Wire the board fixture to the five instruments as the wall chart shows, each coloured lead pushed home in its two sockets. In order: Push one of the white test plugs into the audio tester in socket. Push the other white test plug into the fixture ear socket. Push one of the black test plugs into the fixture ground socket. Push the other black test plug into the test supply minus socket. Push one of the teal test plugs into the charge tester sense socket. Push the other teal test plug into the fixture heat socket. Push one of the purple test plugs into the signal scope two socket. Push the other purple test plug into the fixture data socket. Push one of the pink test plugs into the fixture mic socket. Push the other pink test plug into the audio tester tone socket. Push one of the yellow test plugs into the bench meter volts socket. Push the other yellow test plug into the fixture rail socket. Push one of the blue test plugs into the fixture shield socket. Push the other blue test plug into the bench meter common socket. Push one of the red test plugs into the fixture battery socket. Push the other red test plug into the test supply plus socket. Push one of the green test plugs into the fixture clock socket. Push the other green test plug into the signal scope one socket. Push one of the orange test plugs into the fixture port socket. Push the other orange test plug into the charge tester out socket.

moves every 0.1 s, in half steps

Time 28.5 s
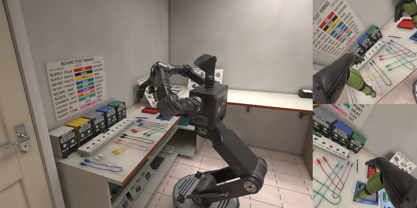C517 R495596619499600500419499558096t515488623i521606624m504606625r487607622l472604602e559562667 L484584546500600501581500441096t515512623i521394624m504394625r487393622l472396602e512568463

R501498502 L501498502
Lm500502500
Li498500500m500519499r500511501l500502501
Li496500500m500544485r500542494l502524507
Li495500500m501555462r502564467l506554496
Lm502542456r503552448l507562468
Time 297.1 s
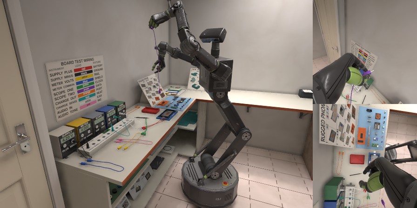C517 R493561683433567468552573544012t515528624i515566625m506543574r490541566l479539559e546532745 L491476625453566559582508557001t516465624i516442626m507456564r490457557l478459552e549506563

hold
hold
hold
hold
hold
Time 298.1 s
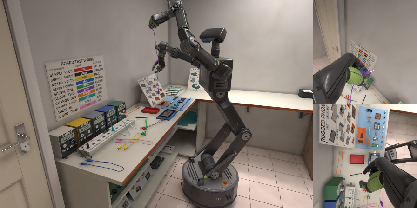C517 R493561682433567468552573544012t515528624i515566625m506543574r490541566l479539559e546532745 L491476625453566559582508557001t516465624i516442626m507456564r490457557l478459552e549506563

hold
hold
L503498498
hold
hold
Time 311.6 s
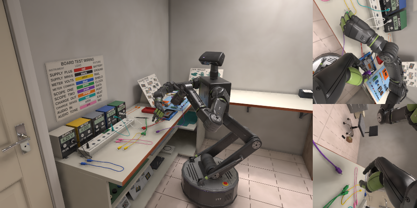C517 R492635578447571454558491419010t515529624i515565626m506543574r490540566l478539560e524604690 L529604613497518598551416517001t516464624i516442626m507455563r490457557l478459552e578613514

hold
hold
hold
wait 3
R499498506
L502498503
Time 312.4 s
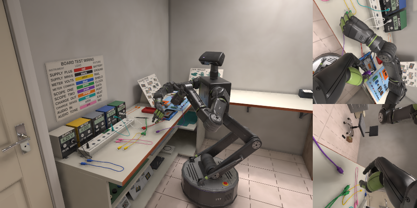C517 R492636579446570454558491419010t515529624i515565626m506543574r490540566l478539560e524604691 L529604613497518598551416517001t516464624i516442626m507456564r490457557l478459552e578613514

hold
hold
R506508505e500496503
R510522507498502501500
R515538511
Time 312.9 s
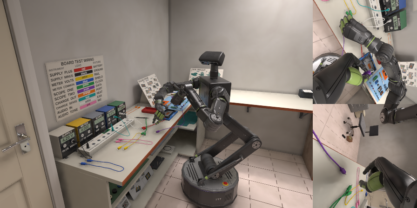C517 R493640580446570454558491419010t515529624i515565626m506543574r490540566l478539560e524604692 L529604613497518598551416517001t516464624i516442626m507456564r490457557l478459552e578613514

R521552512498502504500
R521554512
R518552511498500504500
R512540509
R505524504
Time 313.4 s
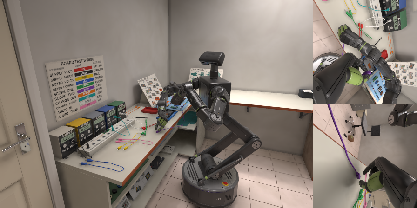C517 R497653582443568453557491419010t515529624i515565626m506543574r490540566l478539560e526612695 L529604613497518598551416517001t516464624i516442626m507456564r490457557l478459552e578613514

R502512503
hold
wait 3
R501498502
R502502503500496497500
R505504504502494496500e500502497
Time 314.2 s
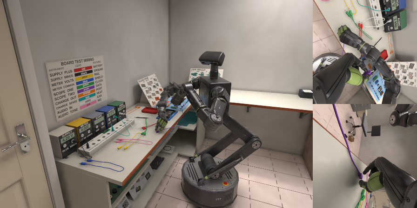C517 R497655582445568453558491419010t515529624i515565626m506543574r490540566l478539560e526613695 L529604613497518598551416517001t516464624i516442626m507456564r490457557l478459552e578613514

R502506503500496497500
R501506502
R501506502
R501508502
R501498502
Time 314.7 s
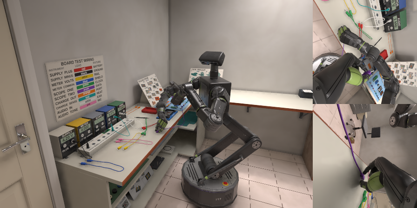C517 R497657582446569452560491420010t513529624i515565626m506543574r490540566l478539560e526614695 L529604613497518598551416518001t516464624i516442626m507456564r490457557l478459552e578613514

hold
Rt503499501
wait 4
Rt503500500
hold
hold
Rt501506500i501493500
hold
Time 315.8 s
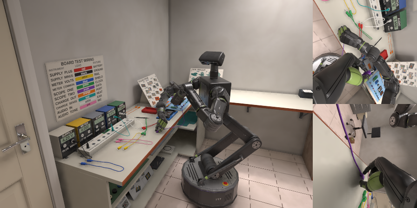C517 R497656582446569452560491420009t514530625i515564626m506543574r490540566l478539560e526614695 L529604613497518598551416517001t516464624i516442626m507456564r490457557l478459552e578613514

Ri501493500
R503498500t501506500i501493500
Rt501504500i500497500
Rt502507498i501493497m500500499r500500499l500500499
Rt502513495i502487494m500500497r500500497l501500497
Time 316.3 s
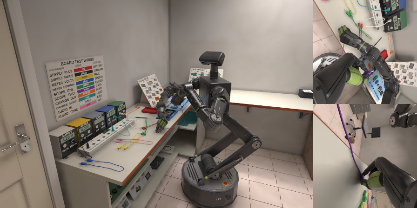C517 R497656582446569452560491420001t514534625i516558626m506543574r490540566l478539560e526614695 L529604613497518598551416517001t516464624i516442626m507456564r490457557l478459552e578613514

hold
Rt501508497i501493497m500500497r500500497
Ri501493498m500500497r500500497l501500498
Rt502508498m500500497l500500498
Rm500500497r500500497l500500498
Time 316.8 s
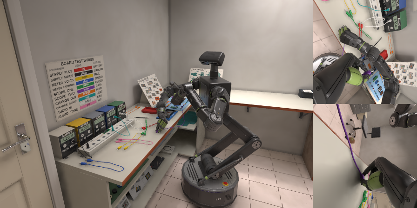C517 R497656582446569452560491420001t514535624i516557625m506544570r490540562l479539556e526614695 L529604613497518598551416517001t516464624i516442626m507456564r490457557l478459552e578613514

Rm500500497r500500497l500500498
hold
Rm500500497r500501498l500501498
R506488508 L501496502
R514470519 L498494501500496503500
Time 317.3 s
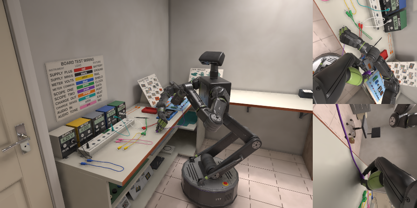C517 R498656583446569452560491420001t515534624i516557626m507544565r490541558l479540553e526614696 L529604613497518598551416517001t516464624i516442626m507456564r490457557l478459552e578613514

R516448538499502498500t501508498m500501499r499501499l500501499 L486488498500494503500
R513432558499506496500 L470476492499492506500
R502424573498514491500t501509497r500501499 L452466488499492506500
R490426581496520488500t501511497i502490497m500500499r500501499e507452574 L439458485498492504500
R483434585495524484500t501512496i502488496l500501499e514458577 L433454482500492503500
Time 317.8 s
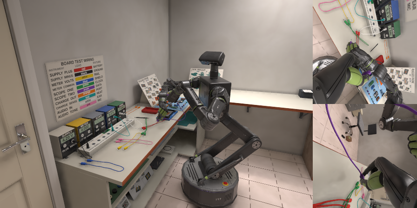C517 R499638599446571456551486415001t515535624i516557626m507545564r490542557l478541552e526602713 L518598610489519598553418522001t516464624i516442626m507456564r490457557l478459552e572611517

R477440587494526482500t501513496i502486495r500501499e520466575 L427450479498492501500
R471442586493524483500t502515495i502485494m500500499 L423446477497492502500
R467444586492524486500t502517494i503484493 L423444477497492502500t501492497i502509497
R463448589493524483500 L422446478496490501500t501490497i502511497m500499499r500500499
R462448590493524483500t502514495i502487495 L419444477496490501500t501488496i502512496
